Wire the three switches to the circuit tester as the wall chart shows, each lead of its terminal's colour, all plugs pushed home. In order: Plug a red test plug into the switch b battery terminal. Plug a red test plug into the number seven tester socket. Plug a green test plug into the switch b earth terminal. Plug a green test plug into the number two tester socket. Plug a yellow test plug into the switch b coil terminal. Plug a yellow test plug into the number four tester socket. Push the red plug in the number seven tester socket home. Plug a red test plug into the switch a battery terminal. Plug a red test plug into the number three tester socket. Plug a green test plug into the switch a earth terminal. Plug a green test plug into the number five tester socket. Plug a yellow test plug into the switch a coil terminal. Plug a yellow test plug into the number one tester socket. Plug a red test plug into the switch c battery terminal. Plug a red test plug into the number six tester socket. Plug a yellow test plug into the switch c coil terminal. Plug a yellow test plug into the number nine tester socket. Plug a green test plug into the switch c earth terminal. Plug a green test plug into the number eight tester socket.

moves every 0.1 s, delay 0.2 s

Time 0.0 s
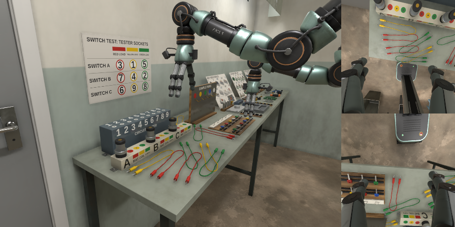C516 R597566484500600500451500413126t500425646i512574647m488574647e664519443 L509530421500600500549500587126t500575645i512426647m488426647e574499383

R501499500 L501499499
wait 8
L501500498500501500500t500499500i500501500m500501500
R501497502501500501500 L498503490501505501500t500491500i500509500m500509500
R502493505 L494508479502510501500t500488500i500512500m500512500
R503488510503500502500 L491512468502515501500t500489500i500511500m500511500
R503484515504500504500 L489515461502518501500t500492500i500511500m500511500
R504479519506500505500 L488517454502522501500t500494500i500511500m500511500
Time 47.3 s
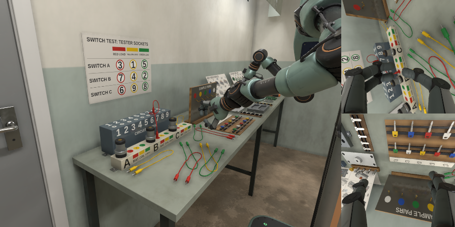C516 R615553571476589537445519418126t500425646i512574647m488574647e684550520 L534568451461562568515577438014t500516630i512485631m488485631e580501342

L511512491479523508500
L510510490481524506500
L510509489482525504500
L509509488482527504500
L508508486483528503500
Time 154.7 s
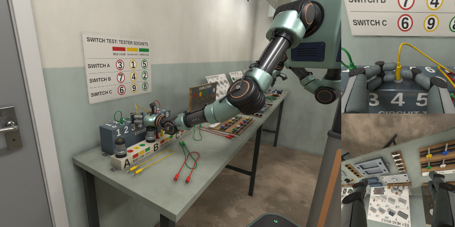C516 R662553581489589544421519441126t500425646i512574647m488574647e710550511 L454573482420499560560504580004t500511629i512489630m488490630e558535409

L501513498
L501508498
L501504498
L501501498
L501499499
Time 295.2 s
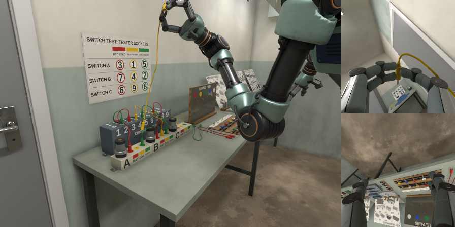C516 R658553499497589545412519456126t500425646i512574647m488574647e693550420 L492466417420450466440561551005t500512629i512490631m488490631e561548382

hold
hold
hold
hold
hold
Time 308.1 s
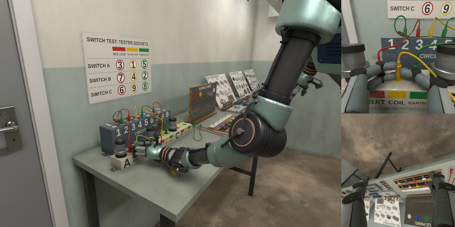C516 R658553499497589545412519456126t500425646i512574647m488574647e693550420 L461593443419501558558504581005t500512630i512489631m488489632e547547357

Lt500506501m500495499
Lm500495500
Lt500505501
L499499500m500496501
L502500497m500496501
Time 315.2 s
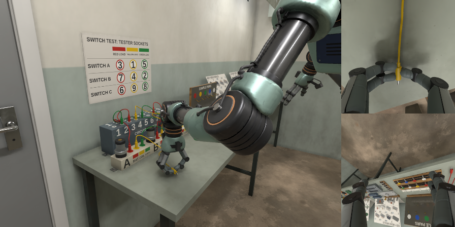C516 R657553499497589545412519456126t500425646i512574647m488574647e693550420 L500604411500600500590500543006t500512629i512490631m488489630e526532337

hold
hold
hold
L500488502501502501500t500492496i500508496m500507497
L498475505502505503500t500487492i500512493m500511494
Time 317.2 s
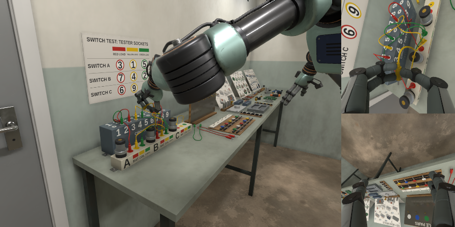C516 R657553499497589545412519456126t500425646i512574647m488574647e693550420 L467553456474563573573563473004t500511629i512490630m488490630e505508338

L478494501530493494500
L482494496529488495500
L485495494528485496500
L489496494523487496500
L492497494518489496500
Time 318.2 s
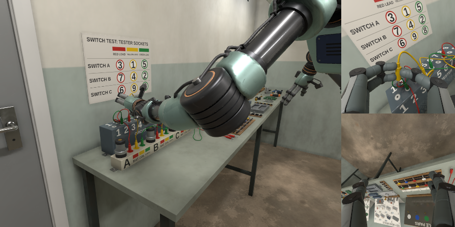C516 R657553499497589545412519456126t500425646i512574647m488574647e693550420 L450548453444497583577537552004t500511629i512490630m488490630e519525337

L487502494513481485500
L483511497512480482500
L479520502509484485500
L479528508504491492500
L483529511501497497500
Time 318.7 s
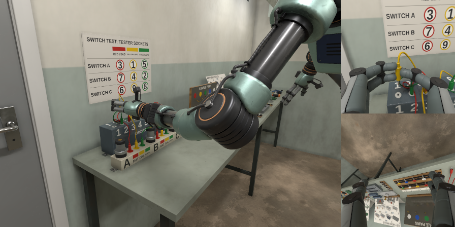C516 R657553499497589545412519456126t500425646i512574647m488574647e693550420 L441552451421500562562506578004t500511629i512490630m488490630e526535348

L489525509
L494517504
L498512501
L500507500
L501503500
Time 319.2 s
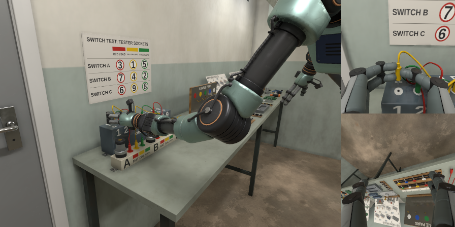C516 R657553499497589545412519456126t500425646i512574647m488574647e693550420 L435565455420501560560504580004t500511629i512490630m488490630e528538361

hold
hold
hold
hold
L501502499501500500500
L502505498
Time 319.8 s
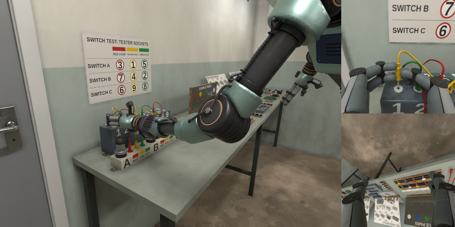C516 R657553499497589545412519456126t500425646i512574647m488574647e693550420 L435566456420501560560504580004t500511629i512490630m488490630e528539362

L502504499
L501503499
L501502499
L501501499
L500500500
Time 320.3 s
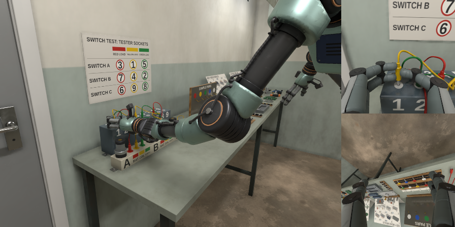C516 R657553499497589545412519456126t500425646i512574647m488574647e693550420 L435569455420501560560503580004t500511629i512490630m488490630e529539363

hold
L499501501
hold
Lt500487493i500515490
L502499499
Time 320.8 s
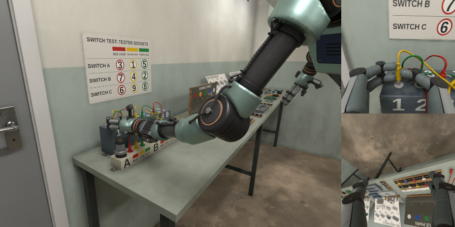C516 R657553499497589545412519456126t500425646i512574647m488574647e693550420 L434569456420501560560503580004t500511629i512490630m488490630e529539364

L502501498
hold
L501501499
hold
hold
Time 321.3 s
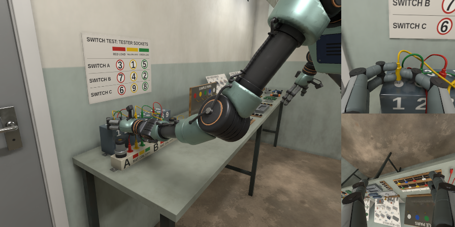C516 R658553499497589545412519456126t500425646i512574647m488574647e693550420 L434570456420501560560503580004t500511629i512490630m488491630e529539364

L501506499500499500500
L501511499
L501514499
L501513500
L500515499
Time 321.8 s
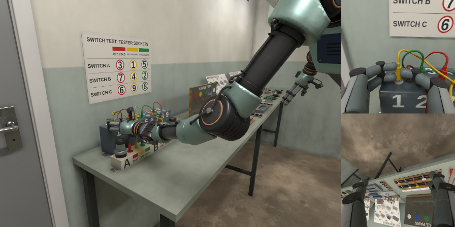C516 R658553499497589545412519456126t500425646i512574647m488574647e693550420 L434572456419500559559503581004t500511629i512490630m488491630e530539367

L500516499
L501514499t500485490i500513493m500512493
L502516498
L501516498
L500515499
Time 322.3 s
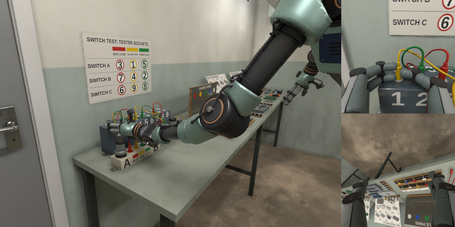C516 R658553498497589545412519456126t500425646i512574647m488574647e693550420 L435573456419499559559504581004t500511629i512490631m488490630e530539369

L500510499
L500504498
L500501498
L501499499
L501499499
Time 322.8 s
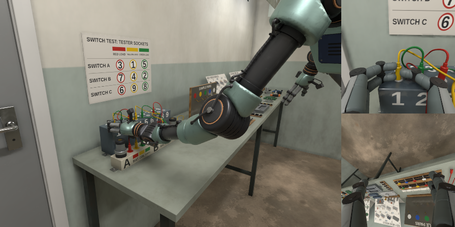C516 R658553499497589545412519456126t500425646i512574647m488574647e693550420 L435573456419501559559504581004t500511629i512490631m488490630e530540367

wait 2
Lt500492495i500507496m500507496
Lt500501500i500501500m500501500
Lt500502500i500499500m500499500
Lt500502500i500497500m500497500
Lt500503500i500496500m500496500
hold
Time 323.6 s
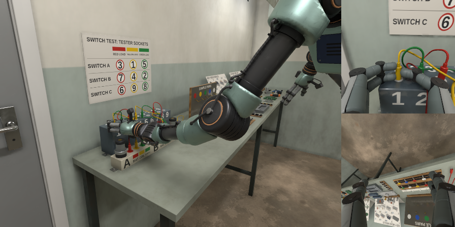C516 R658553499497589545412519456126t500425646i512574647m488574647e693550420 L435573456419501559559503581007t500513630i512489631m488489631e530540366

Lt500503500i500498500m500497500
Lt500503500m500497500
Lt500503500
Lm500498500
L503499498t500503501m500498500
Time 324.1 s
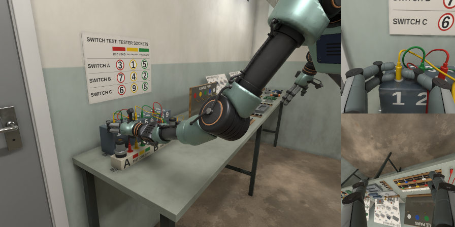C516 R657553499497589545412519456126t500425646i512574647m488574647e693550420 L435573455419501559559503581013t500515628i512486631m488486630e530540366

L507498495
L513497491
L520495486t500499500
L526491481t500498500m500501500
L532486476i500499500
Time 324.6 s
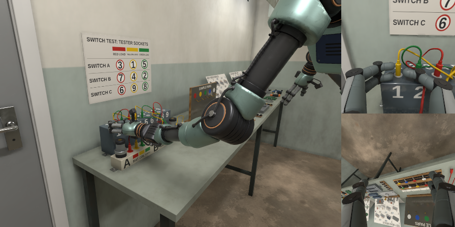C516 R657553499497589545412519456126t500425646i512574647m488574647e693550420 L439572452419501559559503581016t500518629i512486631m488484630e532541360

L538482473
L542478470
L542471470
L536463473
L529459479501501500500
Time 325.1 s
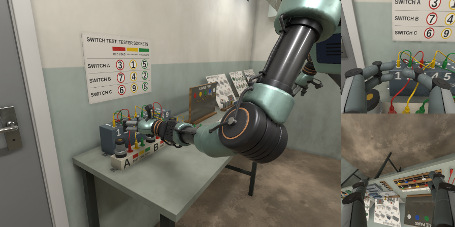C516 R658553499497589545412519456126t500425646i512574647m488574647e693550420 L459562438419502559559503581014t500516629i512485631m488485630e536536334

L521460485
L513465491
L509470494
L506480497500499501500
L504490498
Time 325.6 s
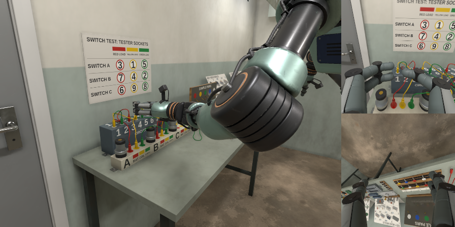C516 R657553499497589545412519456126t500425646i512574647m488574647e693550420 L469544430420502560560503580014t500516629i512485631m488485630e524518320

hold
hold
hold
B501499500
B506495502
B512489504
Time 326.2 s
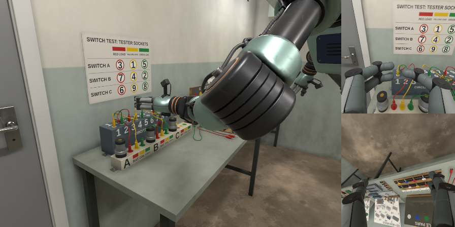C516 R657553499497589545412519456126t500425646i512574647m488574647e693550421 L470542430419501559559503580014t500516629i512485631m488485630e523517319

B519482505
B525476507
B531471509
B536466510
B540462511
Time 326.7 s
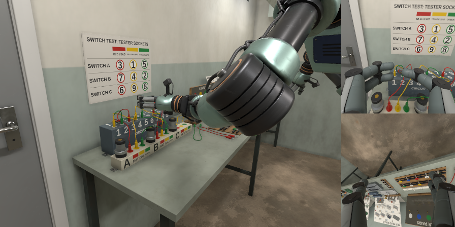C516 R660553513496589545413519454126t500425646i512574647m488574647e697550436 L474542439418501557558503582014t500516629i512485631m488485630e529517331

B544459512
B547457513
B549455514
B552452515
B553451515
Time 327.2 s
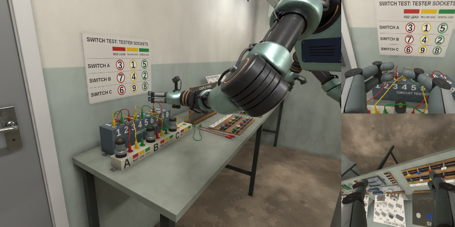C516 R664553545494589544415519450126t500425646i512574647m488574647e704550469 L481542463416501554554503584014t500516629i512485631m488485630e542517357

B552452515
B552451515
B550454514
B546457513
B545459512
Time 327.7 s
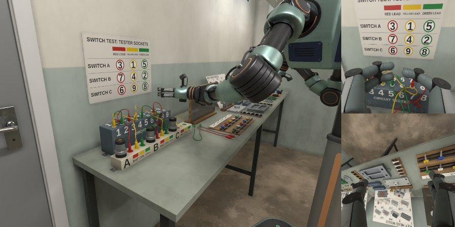C516 R666553583492590544418519446126t500425646i512574647m488574647e711550509 L489542491413501549549503587014t500516629i512485631m488485630e555517388

B540462511
B535467510
B530471509
B524477507
B518483505
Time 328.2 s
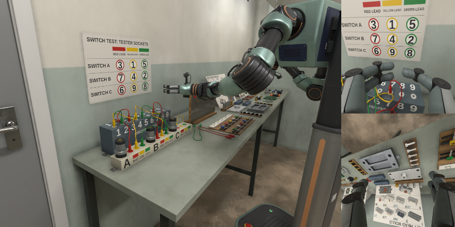C516 R667553609490590543420519443126t500425646i512574647m488574647e714550539 L493542510411501546546503589014t500516629i512485631m488485630e563517411

B512489503
hold
hold
hold
L500499498
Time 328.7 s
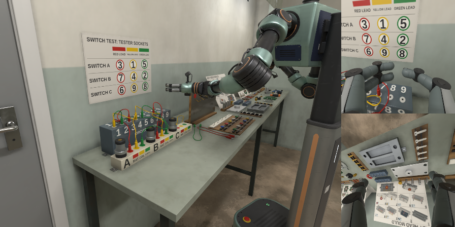C516 R667553618490590543421519442126t500425646i512574647m488574647e715550546 L494542518410501544544503590014t500516629i512485631m488485630e565516417

hold
hold
hold
hold
hold
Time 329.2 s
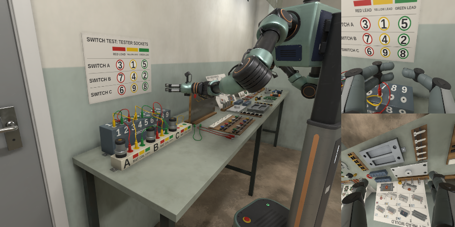C516 R667553618490589543421519442126t500425646i512574647m488574647e715550546 L494542517410501544544503590014t500516629i512485631m488485630e565517418

L509508498501505498500
L518519499502511496500
L525527498502517493500
L530531497502520491500
L535537497501523488500
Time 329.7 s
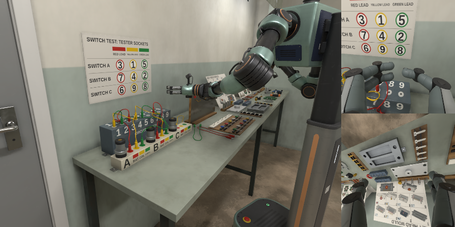C516 R667553618490589543421519442126t500425646i512574647m488574647e715550546 L500549517418505557557498582014t500516629i512485631m488485630e565512414

L538540498500524486500
L540541498497525483500
L540539498495523481500
L541537500491521479500
L542535501487519478500
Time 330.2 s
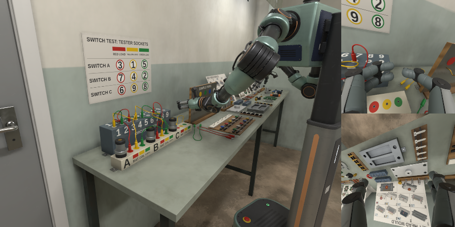C516 R667553617490589544421519442126t500425646i512574647m488574647e715550546 L518568516448523583581483555014t500516629i512485631m488485630e565503409

L539531502483516478500
L536526502481512479500
L536522501479510479500
L535518498477508480500
L535511493476506483500
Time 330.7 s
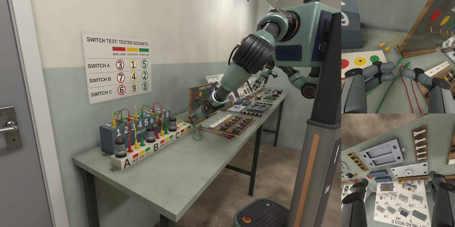C516 R667553618490589544421519442126t500425646i512574647m488574647e715550546 L540587516488559580584462540014t500516629i512485631m488485630e560501411

L534505488475503486500
L537499481473501489500
L538493475471499492500
L537490470472497496500
L536489468475495498500
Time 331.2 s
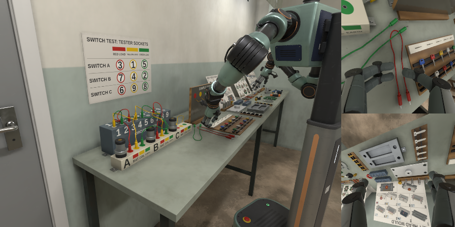C516 R667553618490589544421519442126t500425646i512574647m488574647e715550546 L559592508511588545576463553014t500516629i512485631m488485630e557501413

L528496473482496498500
L520506482488497499500
L513511491493499499500
L507512498
L503509501
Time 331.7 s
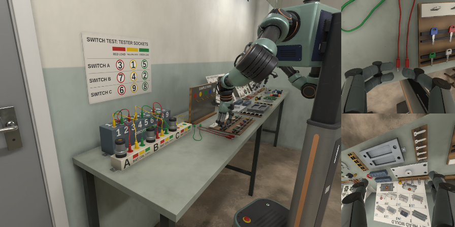C516 R667553617490589543421519442126t500425646i512574647m488574647e715550546 L573591495512598513571482568014t500516629i512485631m488485630e573514411

hold
hold
hold
L501499499
hold
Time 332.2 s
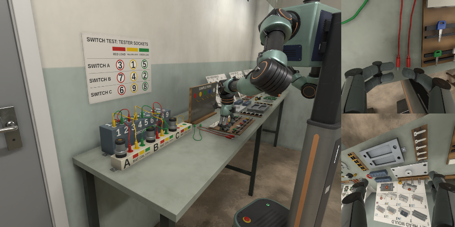C516 R667553618490589544421519442126t500425646i512574647m488574647e715550546 L574594495513599512571483568014t500516629i512485631m488485630e578519411

hold
hold
hold
L502507500
L503514501500499500500
L504517501
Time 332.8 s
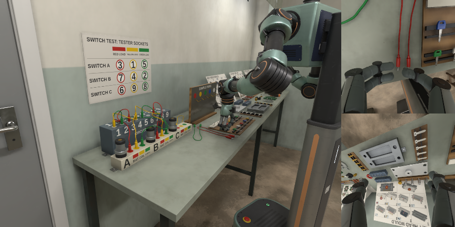C516 R667553618490589544421519442126t500425646i512574647m488574647e715550546 L574597495513598512571483568014t500516629i512485631m488485630e580520411

L504517501
L504517501
L503517502
L502513501
L501508501
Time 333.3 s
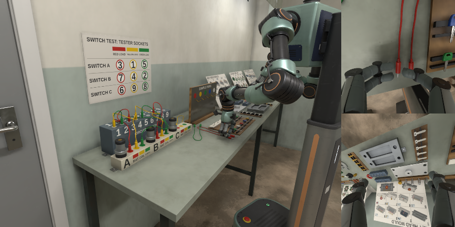C516 R667553618490589544421519442126t500425646i512574647m488574647e715550546 L576605496513598512571483569014t500516629i512485631m488485630e593528415

L501504500
L501502500
hold
hold
hold
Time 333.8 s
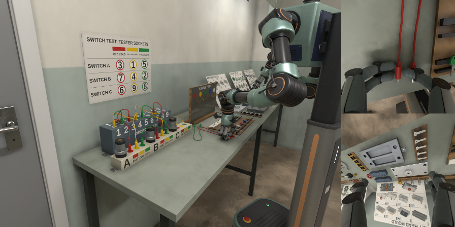C516 R667553618490589544421519442126t500425646i512574647m488574647e715550546 L576608496512598512571483569014t500516629i512485631m488485630e596530417

hold
L500500500
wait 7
Lt500496500i500505500m500505500
hold
Lt500496500i500505500m500505500
L501500500t500499500i500505500m500505500
Lt500500499i500501499m500501499
Lt500498498i500502498m500501498
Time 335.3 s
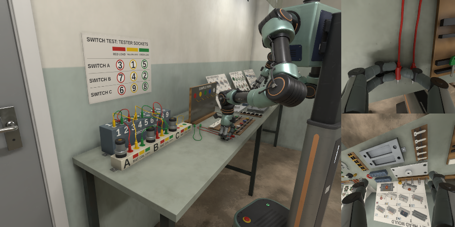C516 R667553618490589544421519442126t500425646i512574647m488574647e715550546 L576608496512598512571483569006t500513630i512489631m488489631e596531417

Lt500496497i500503498m500502498
Li500503498
Lt500495498i500504498m500503499
hold
L500498499m500504499
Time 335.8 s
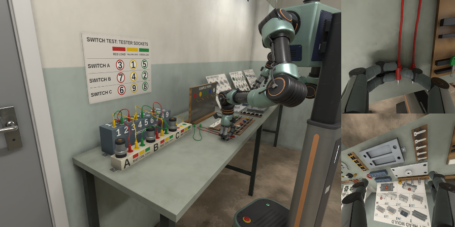C516 R667553618490589543421519442126t500425646i512574647m488574647e715550546 L576608496513598512571483569006t500513629i512490630m488490630e596531417

L500497499
L500494500
L501491500
L501488500
L501485499
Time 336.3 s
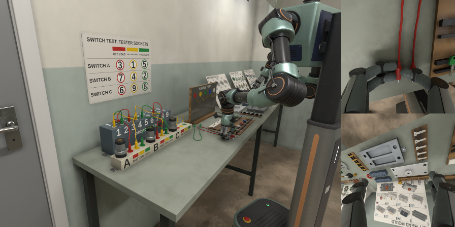C516 R667553618490589544421519442126t500425646i512574647m488574647e715550546 L576606496512598512571483569005t500512629i512490630m488490630e594530416

L500487500
L500493500
hold
hold
hold
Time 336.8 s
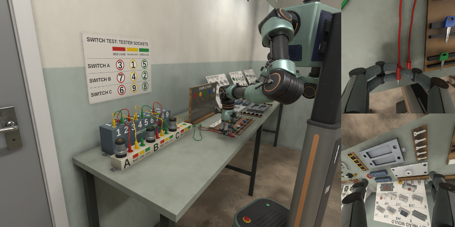C516 R667553618490589544421519442126t500425646i512574647m488574647e715550546 L576601496512598512571483569005t500512629i512490630m488490630e591527415

hold
L500491501500503502500t500492495i500507497m500506497
L499484503501507505500t500487491i500511494m500510494
L497484507501513509500t500486490i500512493m500512493
L496489509501519512500t500485490i500513493
L495491513501523515500
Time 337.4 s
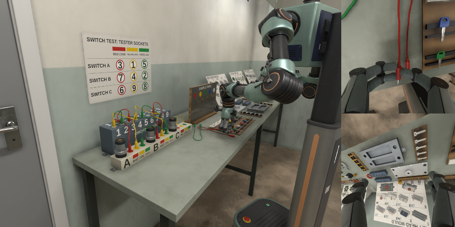C516 R667553618490589544421519442126t500425646i512574647m488574647e715550546 L575597497508599512576486563005t500512629i512490630m488490630e592528415

L494492515501525517500
L494492517500526518500m500513493
L493492517500527519500
L494492518502526519500
L495491519503526520500
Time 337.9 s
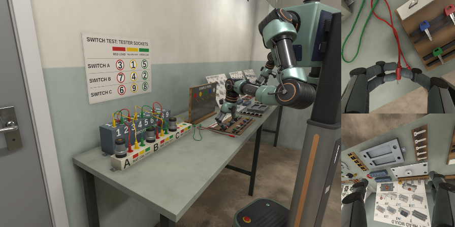C516 R667553618490589544421519442126t500425646i512574647m488574647e715550546 L571593505486598515596510524005t500512629i512490631m488490631e615537425

L496489520505525521500
L497487521508523521500
L498485521512522521500
L499482520516520521500
L500478518519517520500
